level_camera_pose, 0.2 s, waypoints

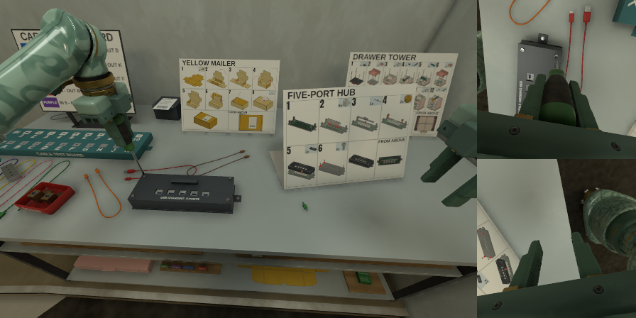R 335 234 186, 0 100 0, -5 0 -100, 38. L -293 272 378, -1 100 0, 10 0 99, 29. Base. Camera 467, 0 68 74, 100 0 0
R584558297500600500495500400038 L427568345499600500510500599029 B500500500

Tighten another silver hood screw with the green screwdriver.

R584559296 L427568344499600501467499594019
